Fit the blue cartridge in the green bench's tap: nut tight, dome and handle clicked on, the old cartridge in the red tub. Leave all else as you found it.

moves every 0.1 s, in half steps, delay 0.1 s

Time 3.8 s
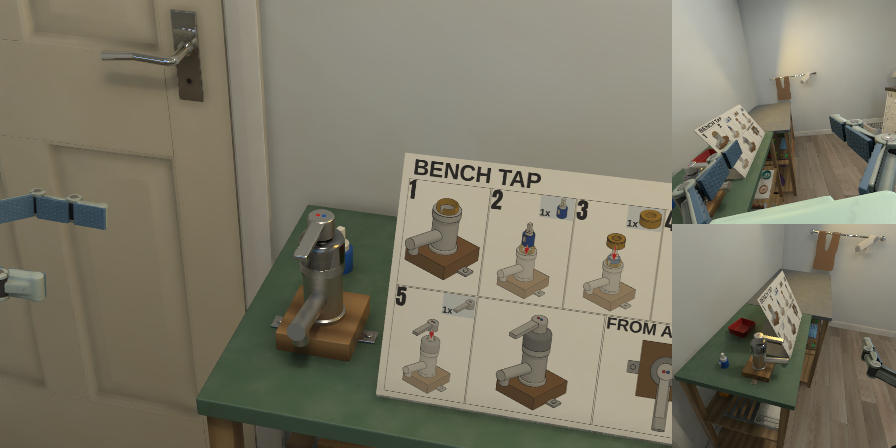C532 R438642467598507481482487403138e372554455

hold
B503498503
B512493510
B525487520
B537482529
B546478536
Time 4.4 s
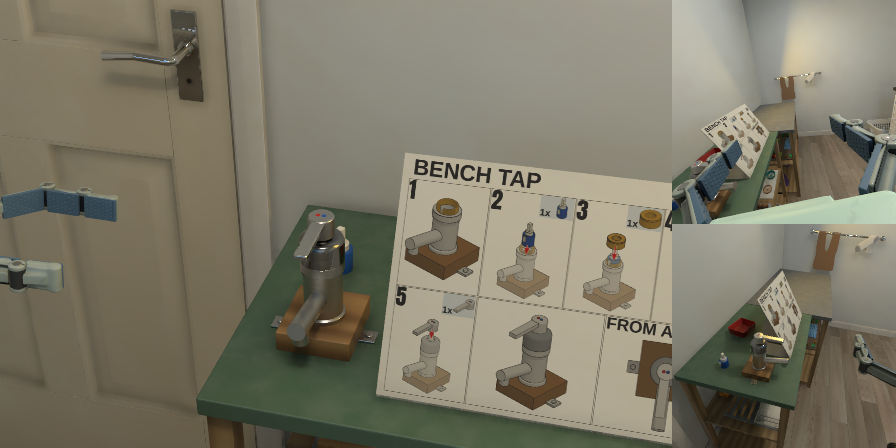C532 R442642472599506485486487402138e376554456

B551475541
B554473544
B554473544
B551475541
B545478536
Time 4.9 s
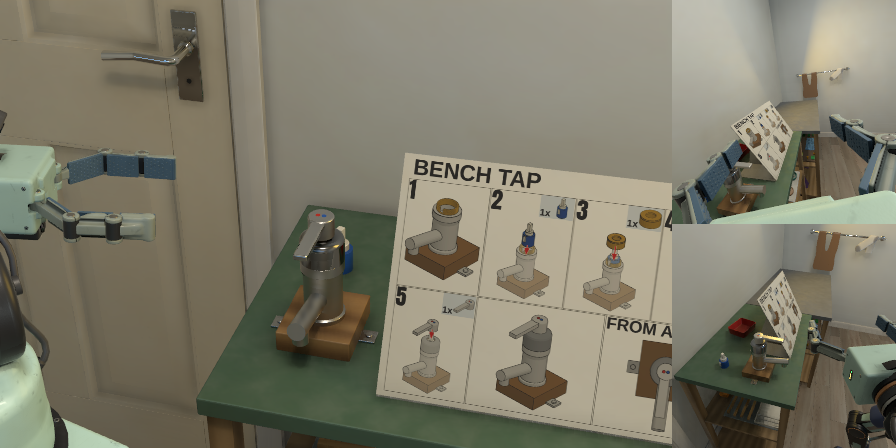C532 R457642494600507501502487401138e394554467

B536482530
B525487521
B513493511
hold
hold
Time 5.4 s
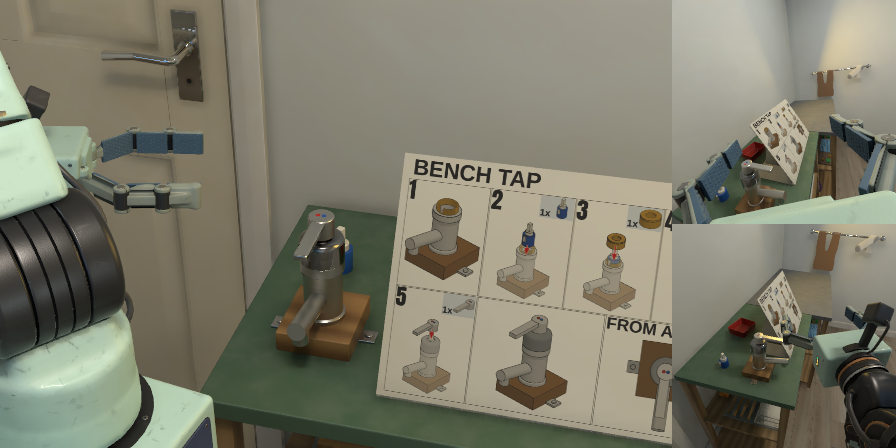C532 R463642506599507509510487401138e404554476

R503502505510500508460 B500500500
R512506512522500517460
R520510518535502526460
R522512524544504534460
R525514529551508541460
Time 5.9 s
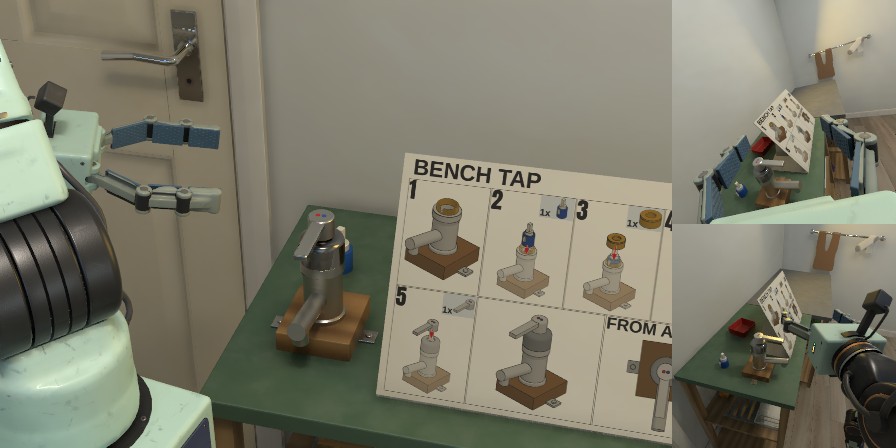C532 R466643509598519510509508401109e408550473

R527516533555510544460
R528518530553514545470
R526520531552518546500
R526520531550520547500
R526522531550522547500
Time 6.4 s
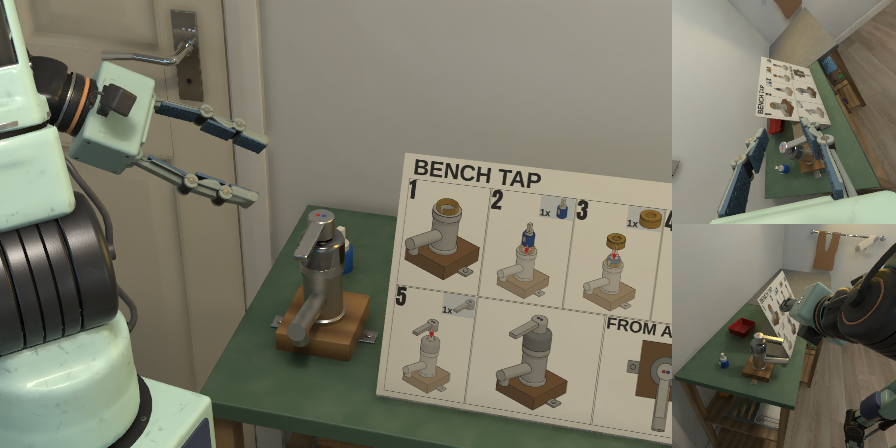C532 R474649518582554517478558421057e425537461

R528522530547526546500
R526524531544530548500
R526526531539532549500
R526528531538534550500
R525528529536536551500
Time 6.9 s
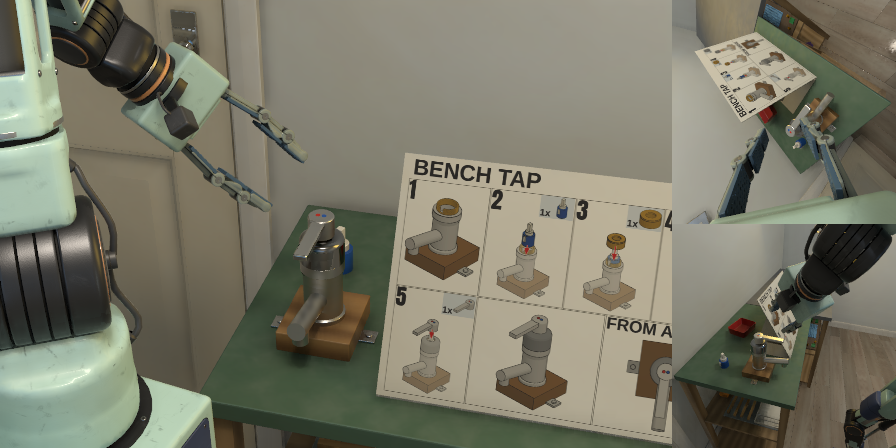C532 R482656527558578523432562461057e435534456

R525530529531538551500
R525530529529538550500
R525532529526538550500
R525532529521540550500e569514521
R526532527516538549500e578518520
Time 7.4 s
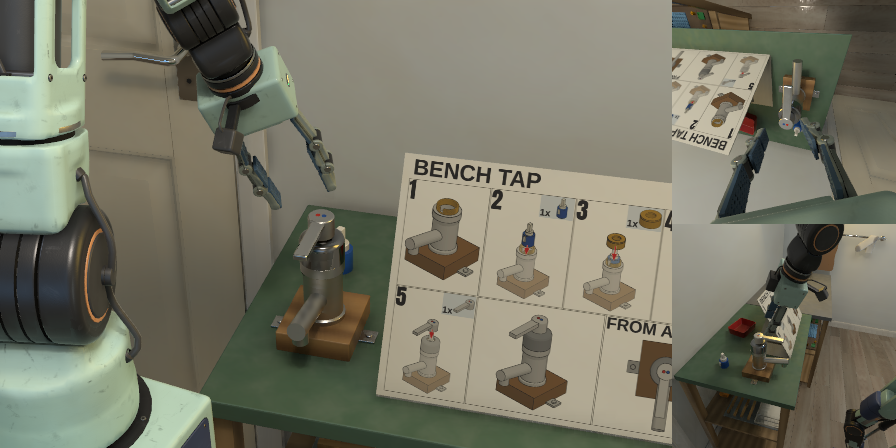C532 R488664534530591529405530502057e445535458

R519526523513532541500
R512520516509524530500
R505512509504514518500
R500506504502506511500
hold
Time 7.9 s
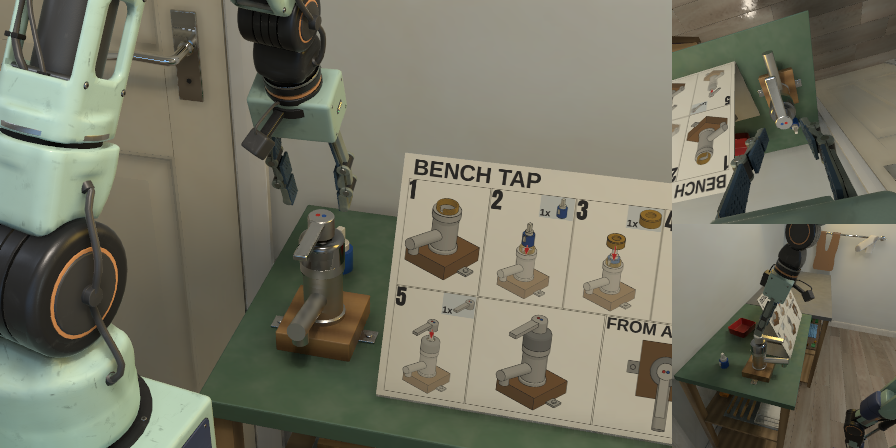C532 R492670539510594532404501527057e462539462

R500500500
hold
hold
R500510500500500500494
R500522500500502500500
R499534503
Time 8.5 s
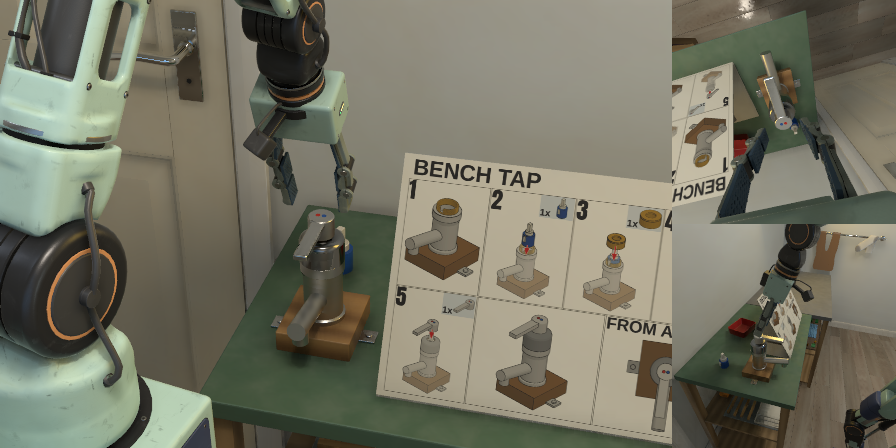C532 R492671539509594533404500527055e464540463

R500540504
R502536508
R502528508
R501516506
R501506502
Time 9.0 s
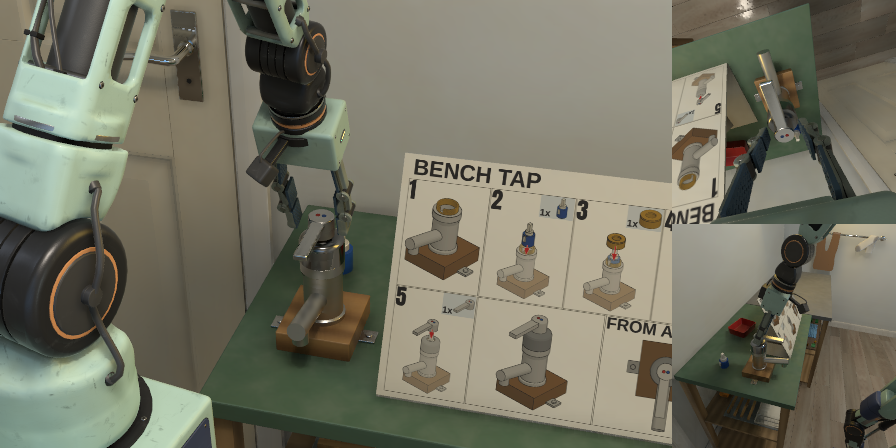C532 R492680540509594532404500528051e467545469

hold
R500500500500500500460
R500500500500500500460
R500500500500500500460
R500500500500500500460
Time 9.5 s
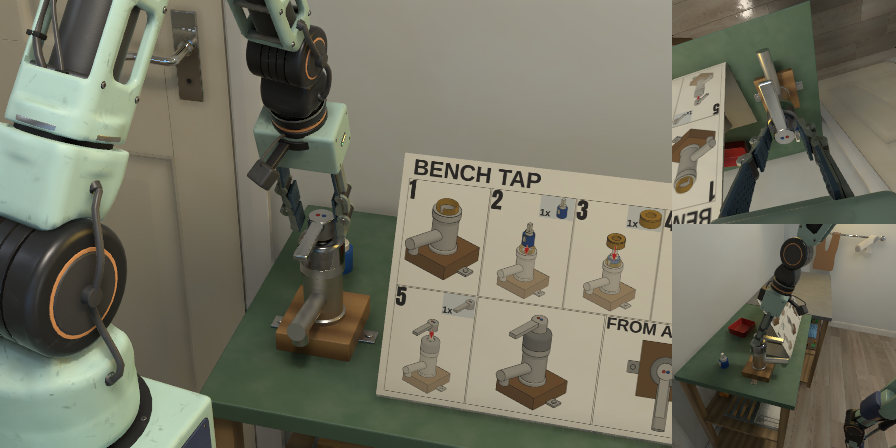C532 R493681540510594533404500528034e467545469

hold
hold
hold
hold
R498492501
R498484501
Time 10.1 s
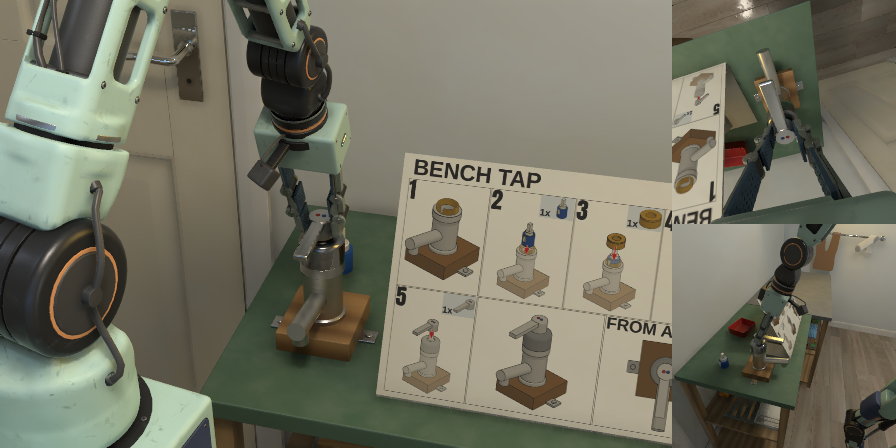C532 R493681540509594532404500528033e467545469

R498470501
R500466500
R500474500
R500480500
R500486500
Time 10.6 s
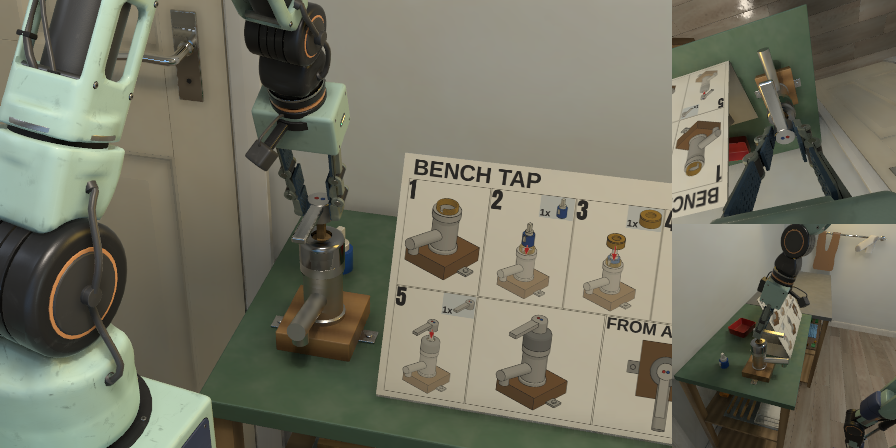C532 R493674540509594533404500528033e465542465

hold
hold
hold
R506488506500504500500
R514478515502508499500
R529478536502514496500
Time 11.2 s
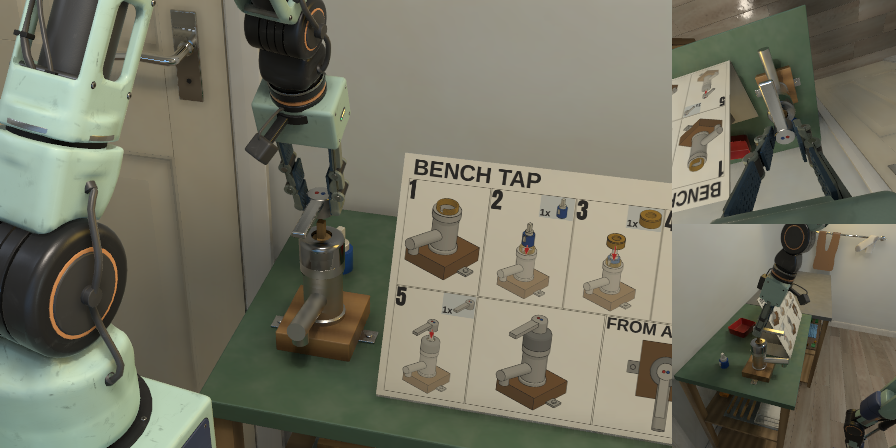C532 R493672541510594533404500529033e464541464

R544486557503520493500
R553502571506526494500
R558514575507530493500
R558530572509530492500
R556542571509528492500
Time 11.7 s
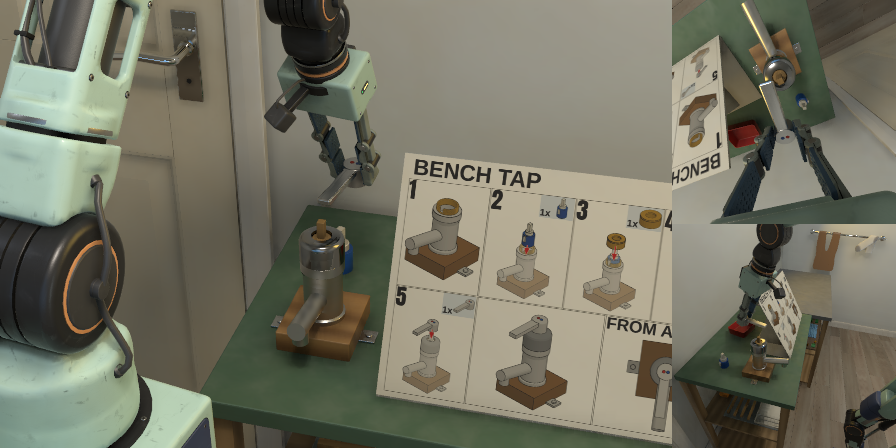C532 R505670556520592533412502548033e461547476

R552552566509524492500
R549558561509524492500
R547564558510522494500
R546570556510522494500
R542576549510520494500
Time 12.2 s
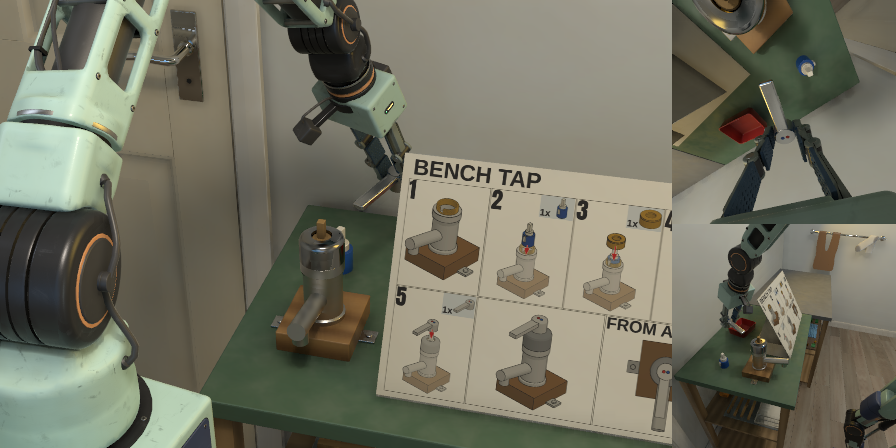C532 R519684574533588533426503567033e459566496

R533580543509516495500
R524586532508512498500
R519590519506508499500
R512578509
R504560502
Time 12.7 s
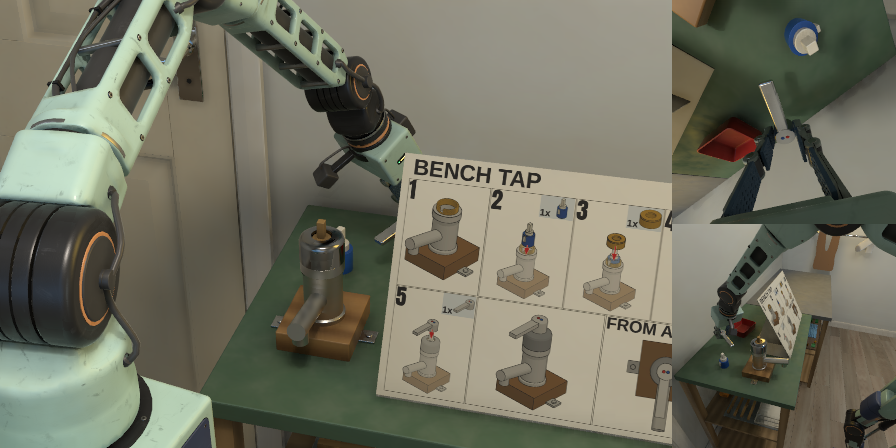C532 R528707585541585533437500577033e459591508

R502536499502500499500
R500518500
hold
hold
hold
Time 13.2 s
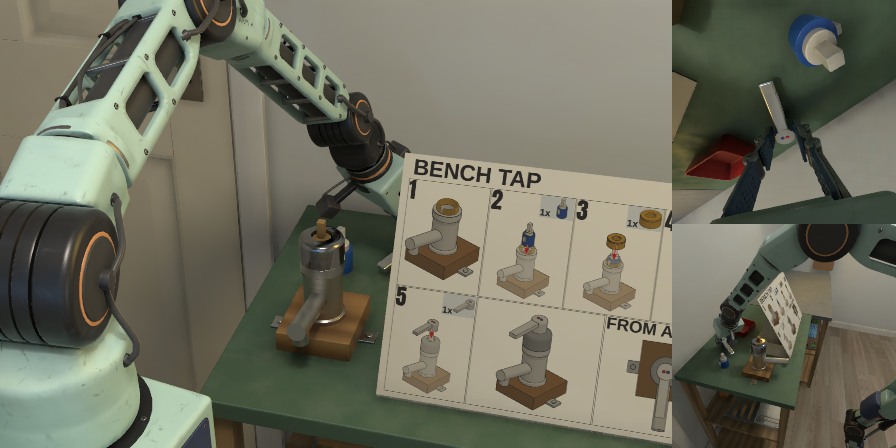C532 R528716586541584534437500577033e460599510

R501502497
R501506497
R500510500
R500512500
R500512500
R500510500
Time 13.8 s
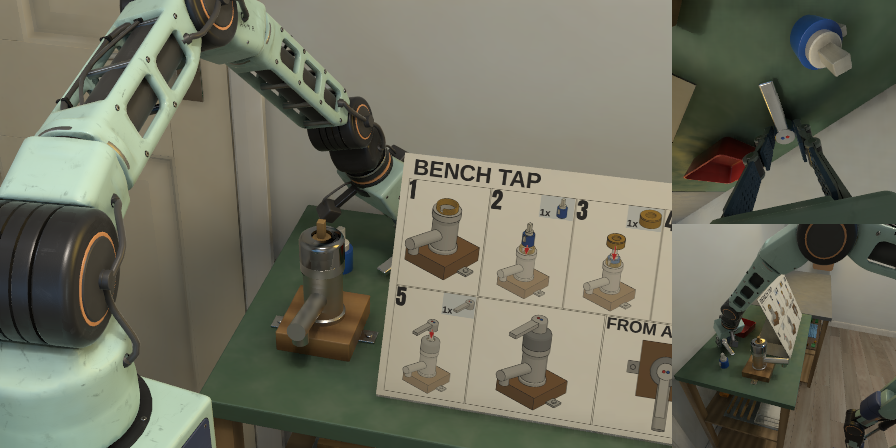C532 R529718585541585534437500577033e460600510

R500500500
hold
hold
hold
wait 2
R500500500500500500519
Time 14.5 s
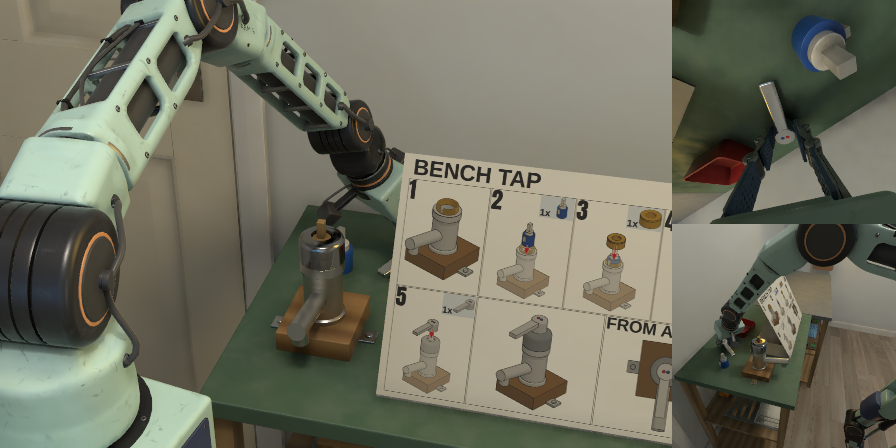C532 R529719585541585534437500577033e460601511

R499500503
hold
R500500500
hold
hold
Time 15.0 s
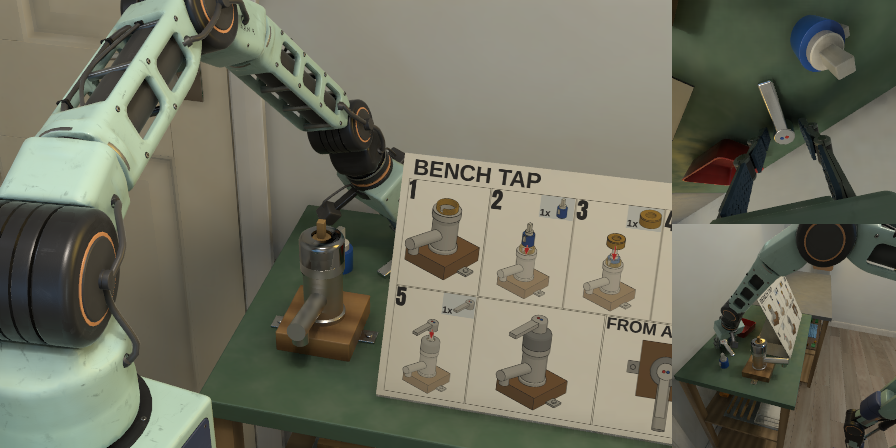C532 R529719585541585534437500577052e460601511

hold
R500482500
R498458501
R496432500
R492414498498498501500
R480402498497494502500
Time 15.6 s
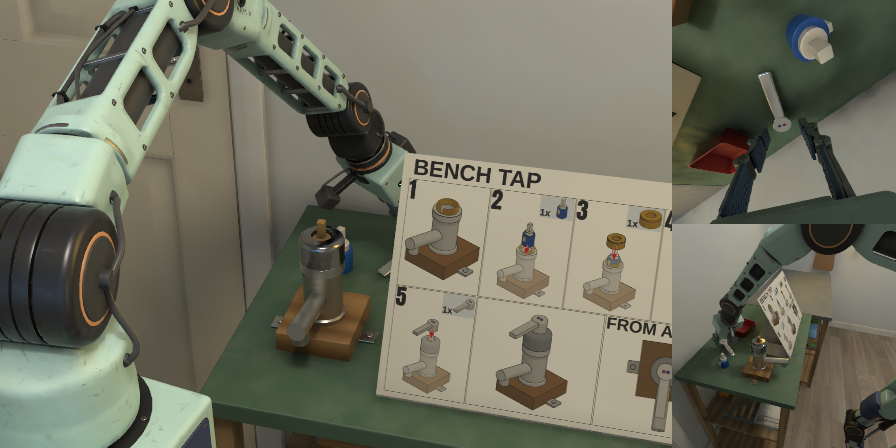C532 R528708585541584534436500577052e459590508

R466400495496492500530
R453404492494490501500
R443410488493486504500
R439420474493482504500
R434428458493478504500
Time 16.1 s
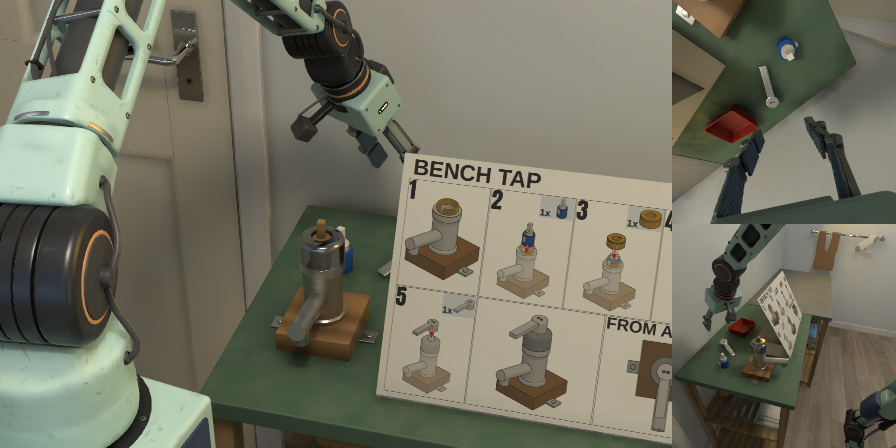C532 R516682583536587535429501570082e453567497

R436444438491474505500
R445460421491472505500
R453478409491472505500
R459488403491472505500
R463496398493472507500
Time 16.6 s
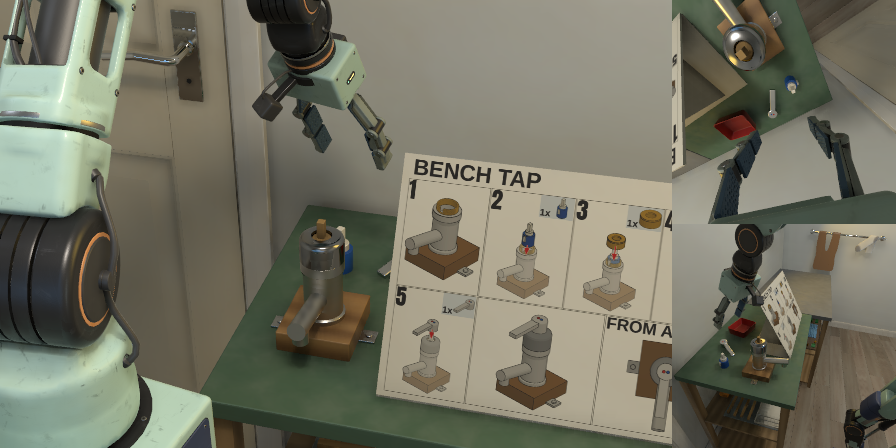C532 R502670565525590537415502552082e455550481

R466502399494472506500
R469516411494476506500
R472532423496480505500
R483546449498486504500
R493548476
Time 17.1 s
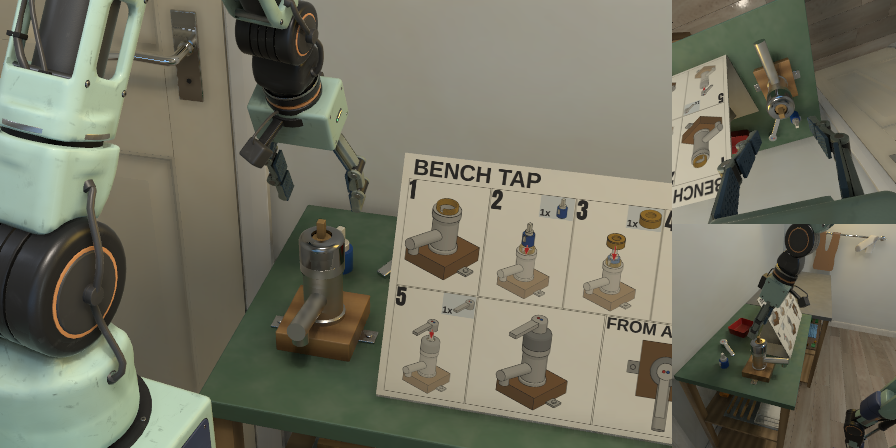C532 R493673540513592537405501531082e463540463

R498534492
R499516498
hold
hold
R500512504498500501494
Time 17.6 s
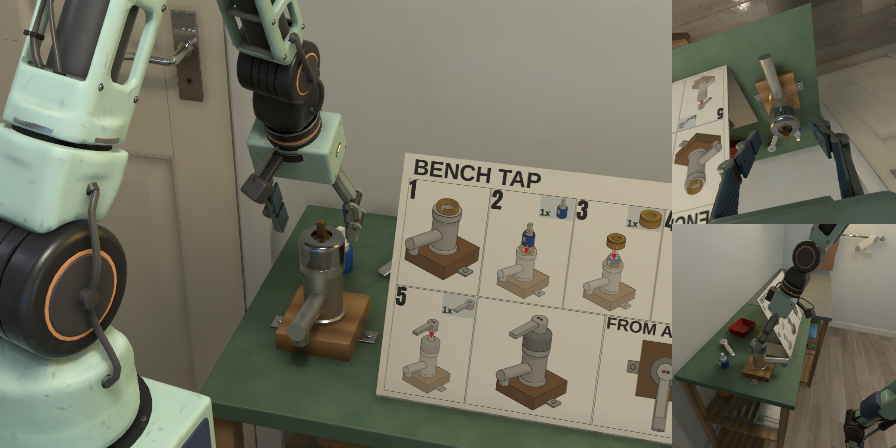C532 R492680537511592537404500528082e467543466

R500522507
R502532511
R504536514
R504536514
R505528511
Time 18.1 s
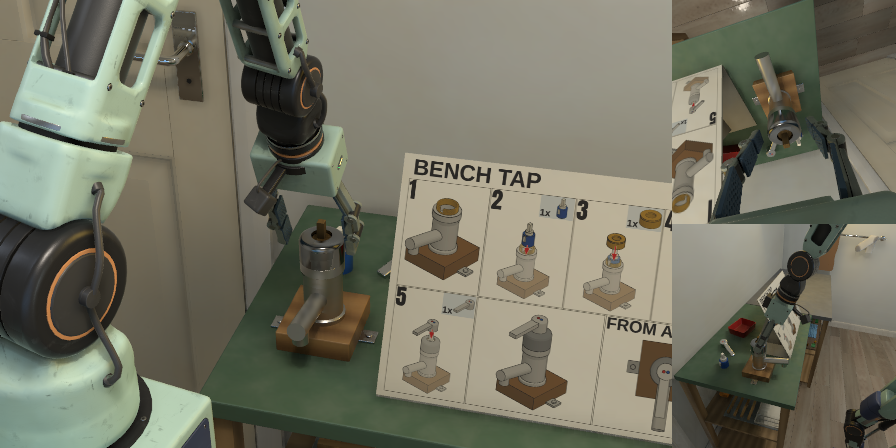C532 R492688540510593536404500528076e471548473

R501516506
R499506503
R500502500
hold
R500500500500500500460
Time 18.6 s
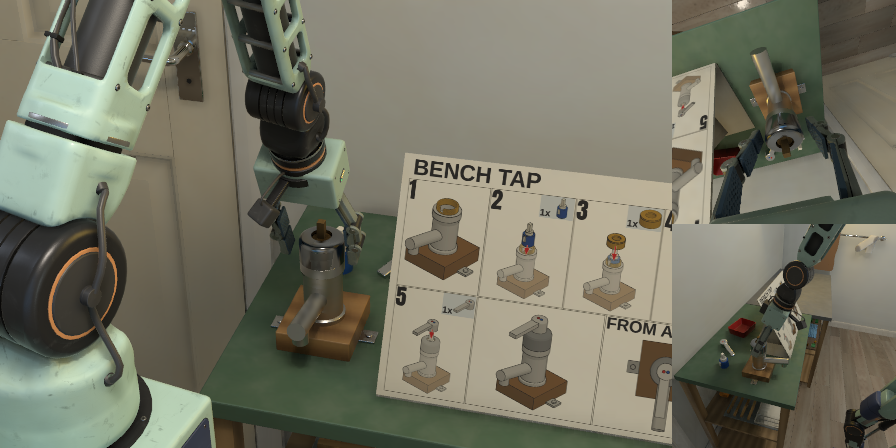C532 R493691541511592537404500528076e471550475

R500500500500500500460
R500500500500500500460
R500500500500500500460
R498500501500498500460
R498500501500498500490
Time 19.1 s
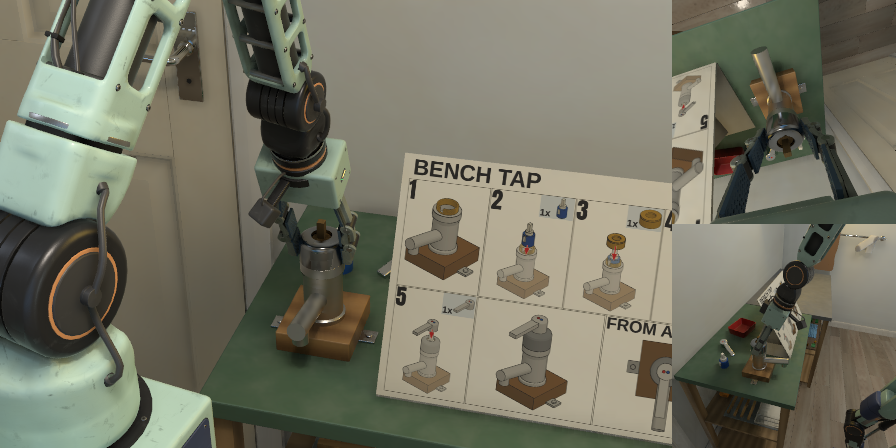C532 R493691541511592537404500528058e471550475

R500500500500500500490
R498500501500500500490
hold
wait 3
R498492501
R498484501
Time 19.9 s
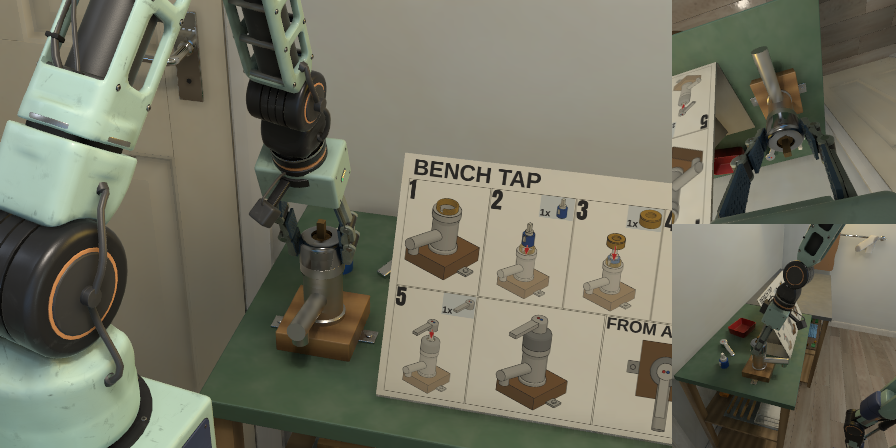C532 R493691541510592537404500528057e471550474

R499474498
R500470500
R500474500
R500480500
R500488500
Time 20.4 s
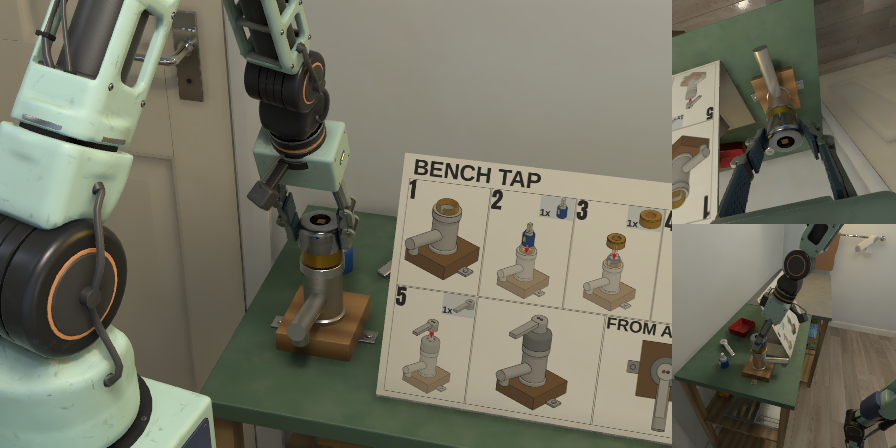C532 R493684541510592537404500528057e469546470

hold
hold
hold
R500482500
R500462504
R502450518
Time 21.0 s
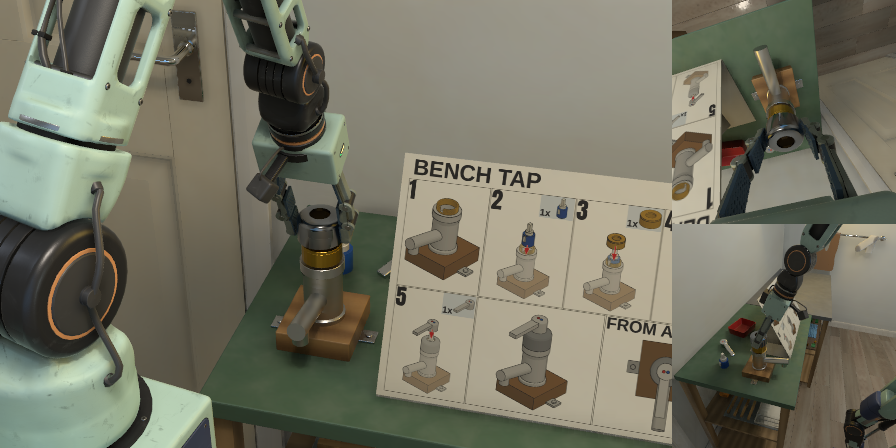C532 R493682541510592537404500528057e468545469

R502454538
R504470568
R504490591
R503514601
R504530603
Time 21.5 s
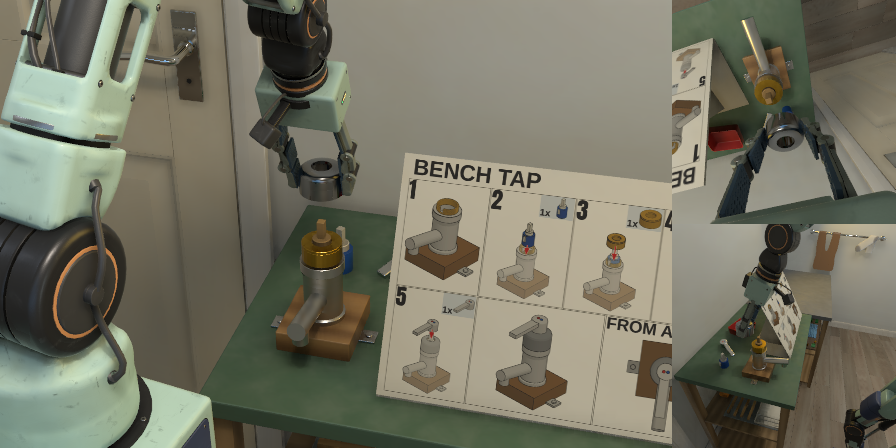C532 R493672555510593536404500528057e465546472

R505544600
R505554596
R503562589
R505566584
R505574577
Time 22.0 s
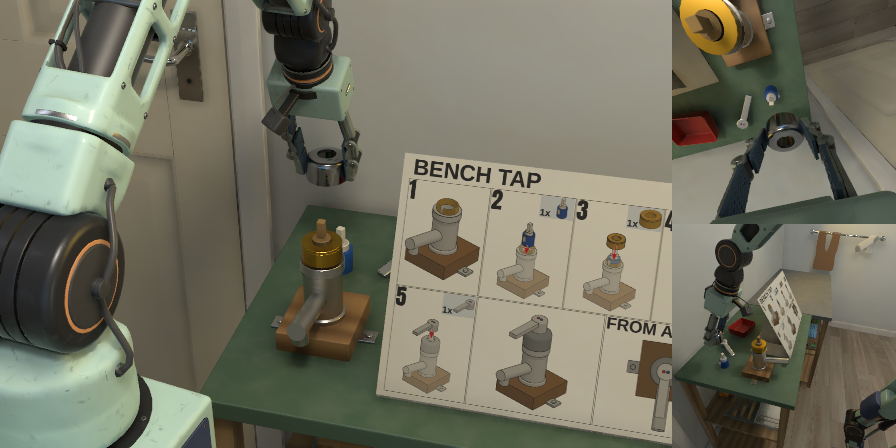C532 R495684582510593535404500528057e466565492

R502582569
R503592555
R502596538
R501586521
R502568508
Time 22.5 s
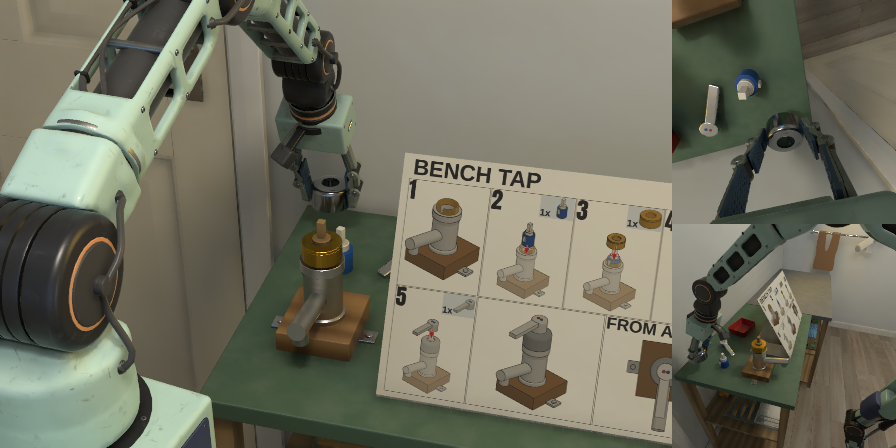C532 R496707599510593536404500528057e467591506

R503540501
R502520499
hold
hold
hold
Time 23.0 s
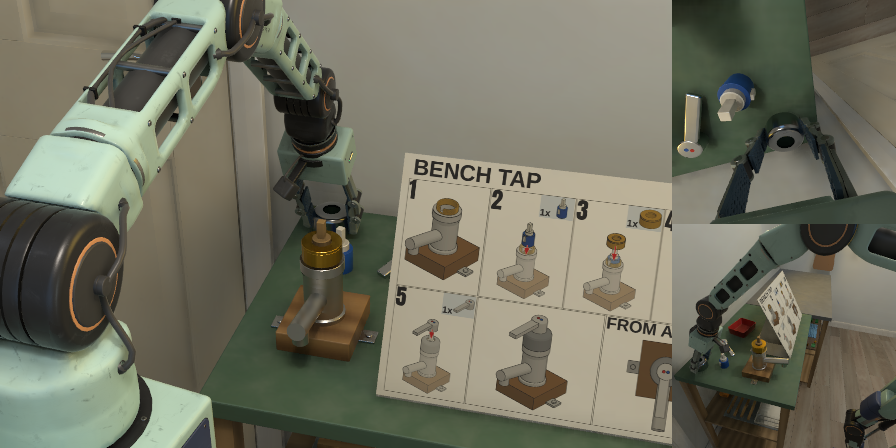C532 R496717600511592537404500528057e468600508

hold
R500506500
R500510500
R500512500
R500510500
R500510500
R500510500
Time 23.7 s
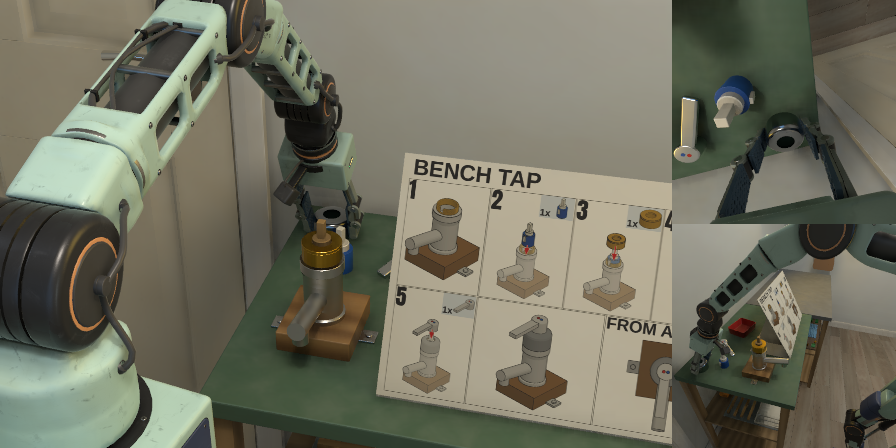C532 R496720600511592537404500528057e468601509

R500500500
hold
hold
hold
hold
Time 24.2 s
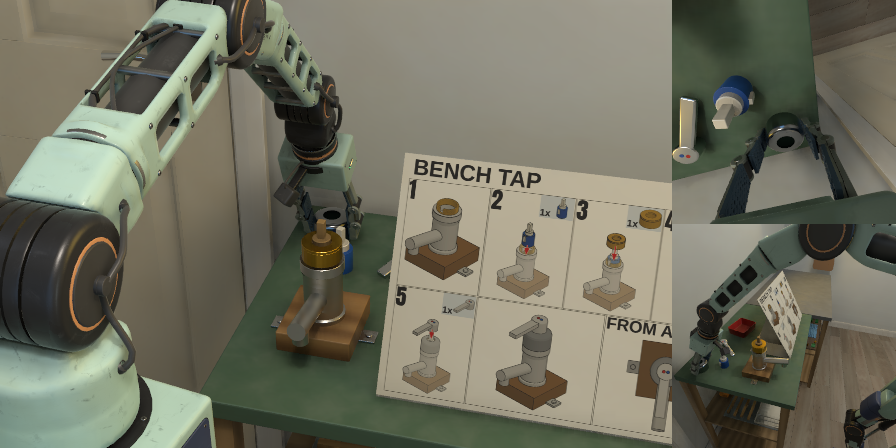C532 R496720600511592537404500528057e468602509

hold
R500500500500500500518
hold
hold
hold
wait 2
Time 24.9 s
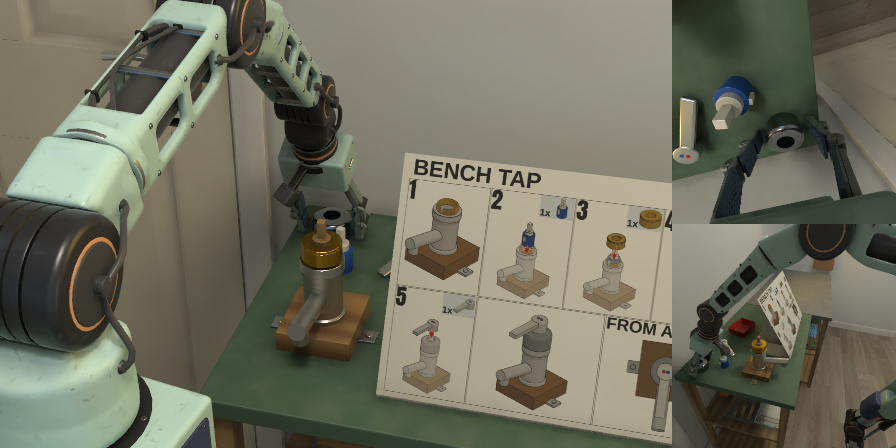C532 R496720600511592537404500528076e468602509

R500482500
R499460498
R501434497501504502500
R500416493499514506500
R499408479499534514500
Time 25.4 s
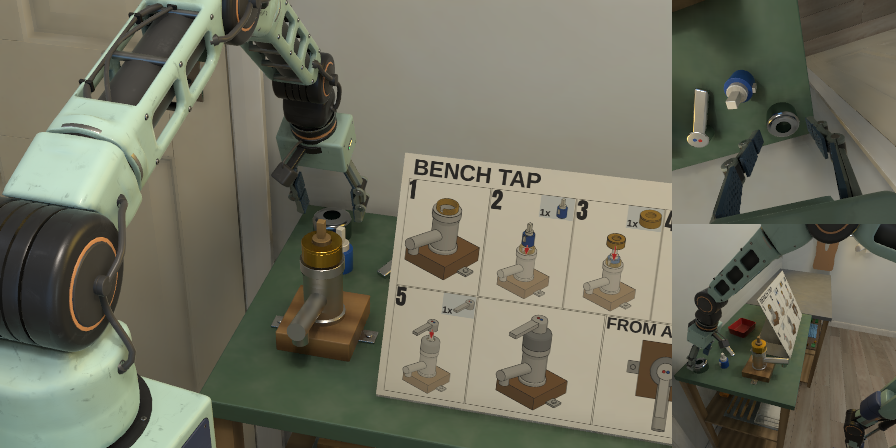C532 R496709600511592537405499530076e468595507

R496410467499556524500
R498426454497574530500
R497438450498588534500
R496448448497592533500
R498450447495594531500
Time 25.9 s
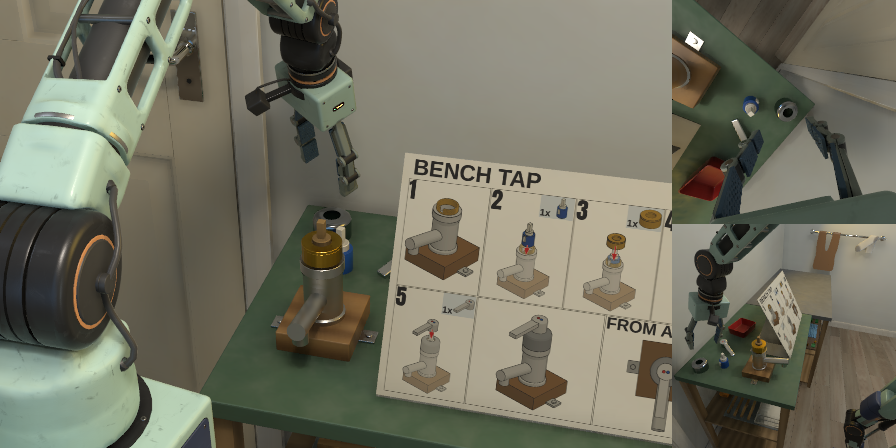C532 R495687587509595530453478586076e460572499

R497452445495596531500
R497452445496596528500
R497456445494596525500
R496460448494596525500
R498466447493598523500
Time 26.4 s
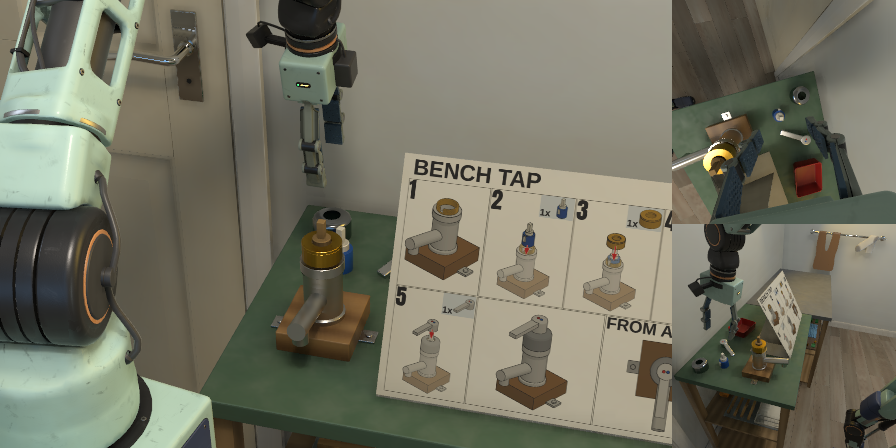C532 R494675573506598521537478590076e452563495

R497472445493596519500
R497480445492596517500
R497486445492598517500
R498496447492598514500
R498500447491598512500
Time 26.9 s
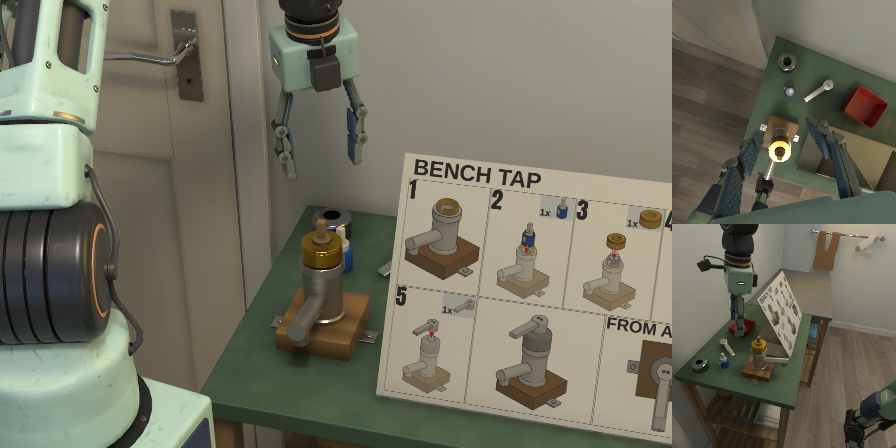C532 R494669558503599511597494523076e443558491

R497502445490598511500
R498506447491596508500
R500516453491584505500
R499528463491568505500
R499542475494544501500e480532524
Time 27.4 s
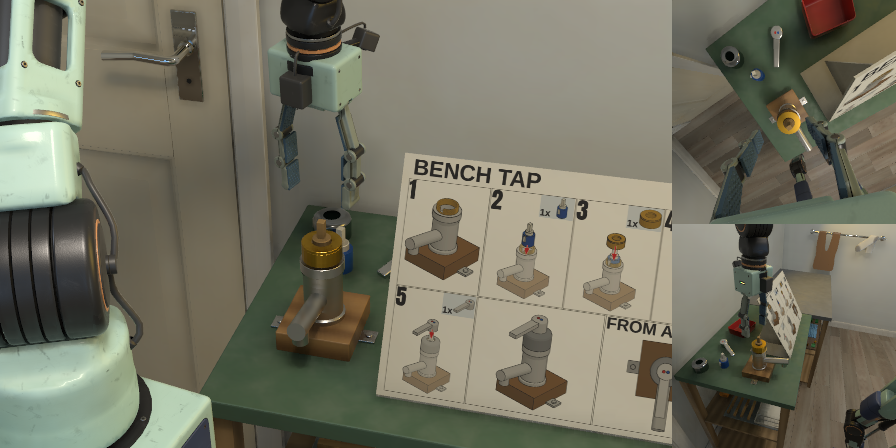C532 R493672544500600502577501436076e435560493

R501548486496524500500e477538528
R500532496e488526519
R502514499500502500500
hold
hold
